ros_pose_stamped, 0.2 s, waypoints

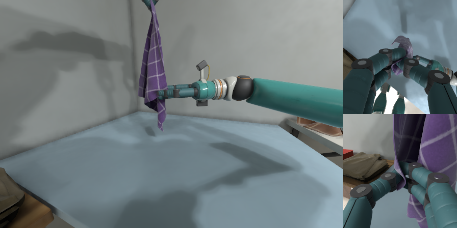R 534 -13 158, 3 100 -6, 100 -3 0, 0, tips 0 -2 145, 12 2 146, -12 2 147. L 589 15 407, 27 13 -95, 20 -98 -7, 0, tips 0 2 145, 12 0 146, -12 -3 148. Base. Head -5 15. Camera 195 -8 185, 96 -9 -26, -9 -100 0
right_pose: {position: {x: 0.5339, y: -0.0130, z: 0.1583}, orientation: {x: -0.521, y: -0.506, z: -0.492, w: 0.480}}
right_gripper: {position: 0.0000}
right_thumb: {thumb_x: 0.0000, thumb_y: -0.0024, thumb_z: 0.1452}
right_index: {index_x: 0.0115, index_y: 0.0017, index_z: 0.1458}
right_middle: {middle_x: -0.0115, middle_y: 0.0015, middle_z: 0.1466}
left_pose: {position: {x: 0.5889, y: 0.0153, z: 0.4067}, orientation: {x: -0.984, y: -0.094, z: -0.143, w: 0.052}}
left_gripper: {position: 0.0000}
left_thumb: {thumb_x: 0.0000, thumb_y: 0.0021, thumb_z: 0.1446}
left_index: {index_x: 0.0115, index_y: -0.0005, index_z: 0.1456}
left_middle: {middle_x: -0.0115, middle_y: -0.0029, middle_z: 0.1476}
base: {forward: 0.0000, left: 0.0000, turn_left: 0.000}
head: {pan: -0.088, tilt: 0.260}

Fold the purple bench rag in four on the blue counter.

right_pose: {position: {x: 0.5337, y: -0.0131, z: 0.1578}, orientation: {x: -0.521, y: -0.506, z: -0.492, w: 0.480}}
right_thumb: {thumb_x: 0.0000, thumb_y: 0.0247, thumb_z: 0.1266}
right_index: {index_x: 0.0115, index_y: -0.0189, index_z: 0.1335}
right_middle: {middle_x: -0.0115, middle_y: -0.0207, middle_z: 0.1332}
left_pose: {position: {x: 0.5887, y: 0.0153, z: 0.4074}, orientation: {x: -0.984, y: -0.093, z: -0.143, w: 0.052}}
left_thumb: {thumb_x: 0.0000, thumb_y: -0.0250, thumb_z: 0.1257}
left_index: {index_x: 0.0115, index_y: 0.0195, index_z: 0.1328}
left_middle: {middle_x: -0.0115, middle_y: 0.0220, middle_z: 0.1328}
base: {forward: 0.0000, left: 0.0000, turn_left: 0.001}
head: {pan: -0.090, tilt: 0.260}
